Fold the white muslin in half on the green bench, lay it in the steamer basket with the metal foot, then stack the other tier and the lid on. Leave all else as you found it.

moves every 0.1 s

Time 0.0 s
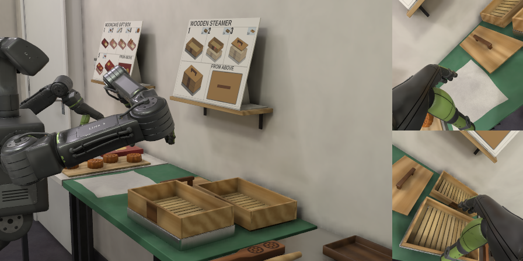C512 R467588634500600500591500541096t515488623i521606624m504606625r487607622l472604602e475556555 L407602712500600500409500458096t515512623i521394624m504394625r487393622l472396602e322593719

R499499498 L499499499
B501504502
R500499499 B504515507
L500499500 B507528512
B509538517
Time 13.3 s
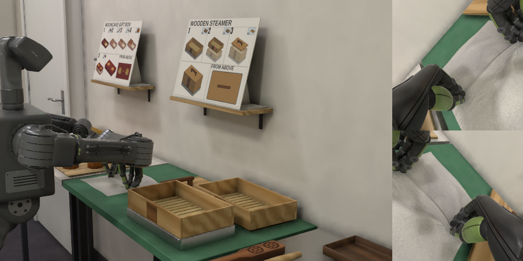C512 R438649719502600502568498573000t514538626i522551626m504550627r487549622l472551610e456595631 L414649757502600501405502470000t514459625i521450626m504450625r487450622l472447609e315586749

R499500498t501509497m500498498 Lt501494498m500501499
Rt502517494i499491497m500496497 Lt502489496i499507498m500502499
Rt503522491i498488496m501494496 Lt502480493i498512495m500506497
R499499499 Lt503479492i498514494
R499495499 L500495499
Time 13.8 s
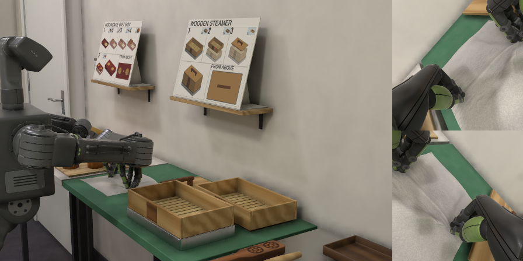C512 R437649718501600501568498573000t514540625i520550625m504550626r488547622l472549610e456595631 L413649757502600501405502470000t513457625i520452625m503451626r488453622l472451609e315586749

R500491499 L499490499t504479492
R500485499500500501500 L499484498500500501500
R500481498499500501500 L500481498i499512495m501506497
R500483498 L500483499500500501500
R499488499 L500487499t502501500i501500500m501498500r500496500l500496500
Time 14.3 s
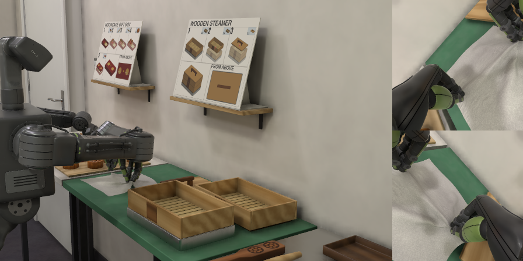C512 R438642718501600500568499573000t514540625i520550625m504550626r488547622l472549610e457591632 L413641757500600500405501470000t513456625i520449626m503451626r488453622l472451609e314585749

R499493500
hold
Lt502496498i500503499m500501499r500499500
Lt501496499i499502499
hold
Lt501496499
hold
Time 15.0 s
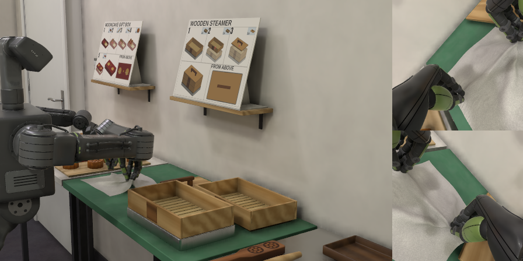C512 R438641719501600500568499573000t514540625i520550625m504550626r488547622l472549610e457590632 L413641757500600500405501470000t514457625i521448626m504450625r488449622l472447609e314584749

Li500503499
hold
hold
hold
hold
hold
hold
hold
hold
hold
hold
hold
Li500502499
hold
hold
Li500503499
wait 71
Lt501499499i500501500m500499500r500499500l500498500
L500499499500500501500t501508500i500492501m500492500r500491500l500492501
L501500500t501519500i500482501m500484501r500483501l500483501
L502500500t501522500i499479499m501482500r500479500l500482500
L501501499r500486499l499487499
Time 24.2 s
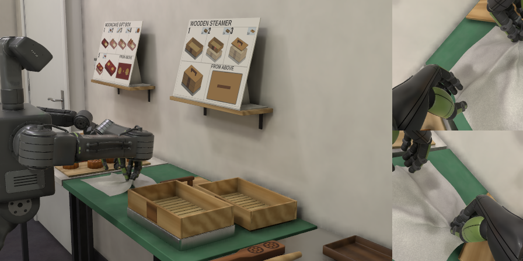C512 R438641719501600500568499573000t514540625i520550625m504550626r488547622l472549610e457590632 L414641757499600500405500470029t515476625i521430626m504433626r487430622l472430610e315585750

L501501499t500507500i499493499m500491500r500493499l501493499
L501501499t500502500i500498500m500495500l501496499
L501501500
L502501500
L502501500500500501500
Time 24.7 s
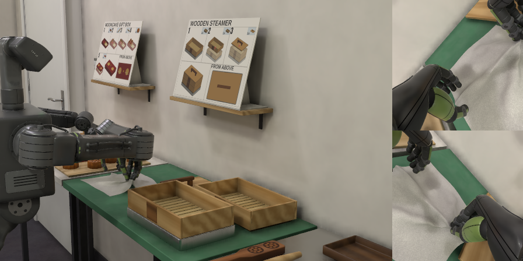C512 R438641719501600500568499573000t514540625i520550625m504550626r488547622l472549610e457590632 L415643758499600500405499470038t515480624i521426625m504427625r487427621l473424609e316585750

L501501500
L501500499
L501501499
L501501500
L501503500
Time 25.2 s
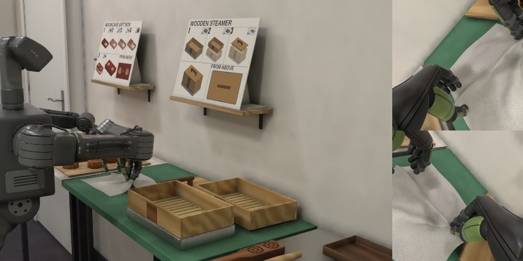C512 R438641719501600500568499573000t514540625i520550625m504550626r488547622l472549610e457590632 L416644759499600500405499470038t515480624i521426625m504426625r487427621l473424609e317586750

L501505499
L500508499
L500509499
L500508498
L499506498500500500500t500494500i500505500m500505500r500505500l500506500
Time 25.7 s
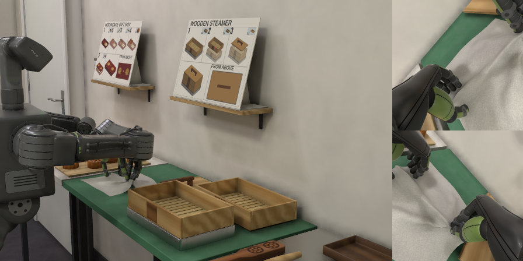C512 R438641719501600500568499573000t514540625i520550625m504550626r488547622l472549610e457590632 L416649759498600500405499470038t515480624i521426625m504427625r487427621l473424609e318587751

L498503498
L497500497t500494500i500505500m500505500r500505500l500506500
L496500496t500495500i500506500m500506500r500505500l500505500
L496500497t500496500i500506500r500505500l500505500
L496500497t500496500i500506500m500506500r500505500l500505500
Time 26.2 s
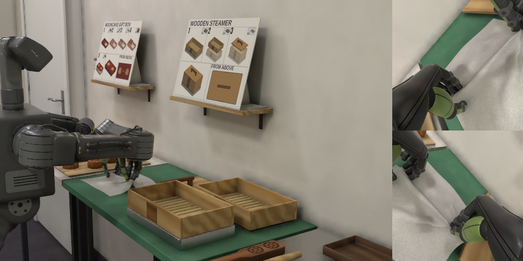C512 R438641719501600500568499573000t514540625i520550625m504550626r488547622l472549610e457590632 L415649758499600500405499470023t515471625i521433626m504434626r487435621l472434609e317587750

L496500497t500496500i500507500m500506500r500505500l500505500
L496500497t500496500i500508499m500506500r500505500l500505500
L496501497t500495500i500509499m500506500r500505500l500504500
L496501497t500495500i500509499m500506500r500505500l500504500
L496500496t500495500i500505500m500506500r500505500l500505500
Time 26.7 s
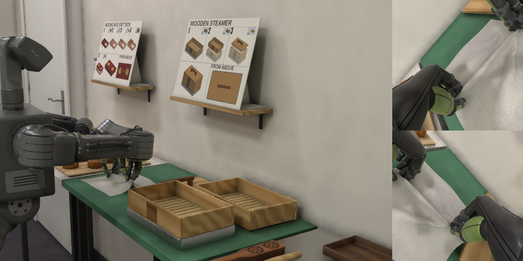C512 R438641719501600500568499573000t514540625i520550625m504550626r488547622l472549610e457590632 L413649757499600500405499470007t515464625i521440626m504444626r487443622l472441609e316586750

L496500496t500495500i500502499m500506500r500505500
L496500497t499495500m500506499r500505500l501505500
L496500497t499495500m500506499r500505500l501505500
L497500497t500494500m500506500r500505500l500505500
Lt500494500m500503500r500505500l500505500
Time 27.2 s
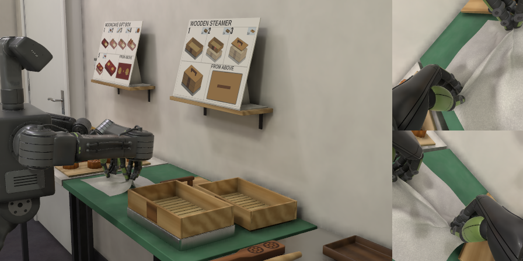C512 R438641719501600500568499573000t514540625i520550625m504550626r488547622l472549610e457590632 L412649756499600500405499470000t515459625i521441625m504449627r487451622l472449609e315586749

Lt500494499m500501499
Lt500492497i499504499m500504498r500501500l500501500
Lt501484495i499509498m501508497l500501500
L500498499t501480492i499511497m501510496
L501495500
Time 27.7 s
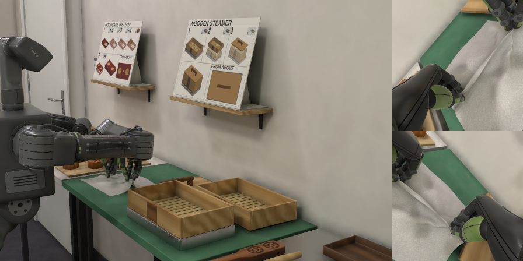C512 R438641719501600500568499573000t514540625i520550625m504550626r488547622l472549610e457590632 L412649756498600500405498470000t516456625i521443625m504449627r487452622l472451609e315586749

L504490502t501480492i499510496r500501500
L506485503500500499500
L506484502
L506484502501500499500
L505487502
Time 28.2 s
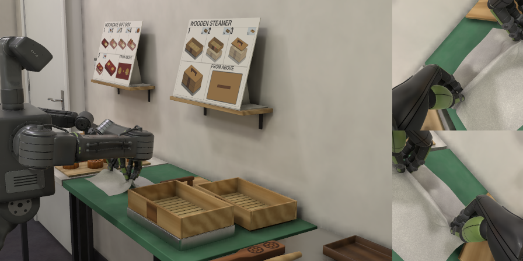C512 R438641719501600500568499573000t514540625i520550625m504550626r488547622l472549610e457590632 L415642758500600500405500470000t515456625i520443625m504449627r487453622l472451609e316585750

L503491501
L501495500
hold
hold
R497495497 L497495497
